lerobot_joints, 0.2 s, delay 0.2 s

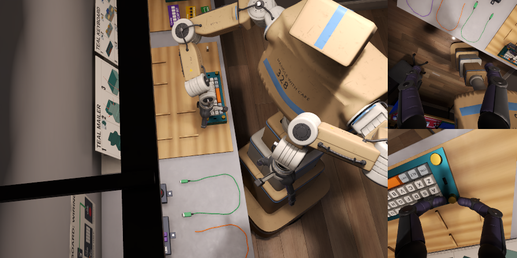R joints 63 38 -99 106 -71 -28 115, 283 -251 46, -1 0 -100, 76 65 -1, 20, tips 0 -19 130, 0 17 131. L joints 143 22 -112 99 -84 47 -110, 353 208 472, 0 0 -100, 0 -100 0, 126, tips 0 75 146, 0 -74 147. Torso joints 622. Base. Camera 721 395 1633, -21 -37 -91, -83 56 -3
{"right_j1.pos": 62.6, "right_j2.pos": 37.5, "right_j3.pos": -98.9, "right_j4.pos": 105.9, "right_j5.pos": -70.5, "right_j6.pos": -27.8, "right_j7.pos": 114.8, "right_grip.pos": 16, "right_thumb_x.pos": 0.0, "right_thumb_y.pos": -19.2, "right_thumb_z.pos": 130.1, "right_index_x.pos": 0.0, "right_index_y.pos": 17.3, "right_index_z.pos": 130.8, "left_j1.pos": 142.5, "left_j2.pos": 21.9, "left_j3.pos": -112.0, "left_j4.pos": 99.3, "left_j5.pos": -83.7, "left_j6.pos": 47.0, "left_j7.pos": -109.6, "left_grip.pos": 100, "left_thumb_x.pos": 0.0, "left_thumb_y.pos": 74.6, "left_thumb_z.pos": 146.0, "left_index_x.pos": 0.0, "left_index_y.pos": -74.0, "left_index_z.pos": 146.6, "t1.pos": 622.3, "forward.pos": 0.0, "left.pos": 0.0, "turn_left.pos": 0.0}

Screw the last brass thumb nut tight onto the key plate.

{"right_j1.pos": 67.7, "right_j2.pos": 36.1, "right_j3.pos": -106.8, "right_j4.pos": 106.4, "right_j5.pos": -66.0, "right_j6.pos": -25.6, "right_j7.pos": 62.4, "right_grip.pos": 15, "right_thumb_x.pos": 0.0, "right_thumb_y.pos": -18.0, "right_thumb_z.pos": 130.1, "right_index_x.pos": 0.0, "right_index_y.pos": 17.3, "right_index_z.pos": 130.7, "left_j1.pos": 142.5, "left_j2.pos": 22.0, "left_j3.pos": -112.0, "left_j4.pos": 99.4, "left_j5.pos": -83.6, "left_j6.pos": 46.9, "left_j7.pos": -109.5, "left_grip.pos": 100, "left_thumb_x.pos": 0.0, "left_thumb_y.pos": 74.6, "left_thumb_z.pos": 146.0, "left_index_x.pos": 0.0, "left_index_y.pos": -74.0, "left_index_z.pos": 146.6, "t1.pos": 622.9, "forward.pos": 0.2, "left.pos": 0.2, "turn_left.pos": 0.0}
